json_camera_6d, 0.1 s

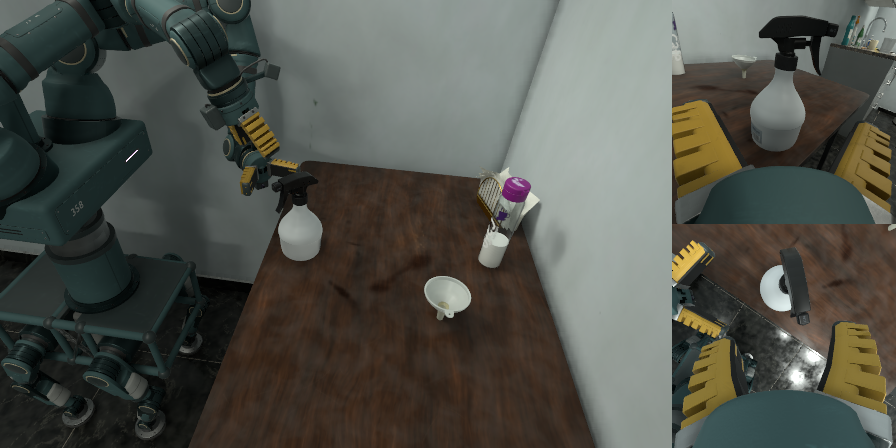R -144 -148 760, 34 70 63, 59 37 -72, 69. L -140 -95 938, 55 52 -65, -83 33 -44, 87. Camera 642, 4 -77 -64
{"right": {"position": [-0.144, -0.148, 0.760], "rotation": [0.735, -0.615, 0.286, 0.587, 0.367, -0.722], "gripper": 0.069}, "left": {"position": [-0.140, -0.095, 0.938], "rotation": [0.013, -0.791, -0.611, -0.833, 0.330, -0.445], "gripper": 0.087}}

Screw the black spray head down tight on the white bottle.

{"done": true}
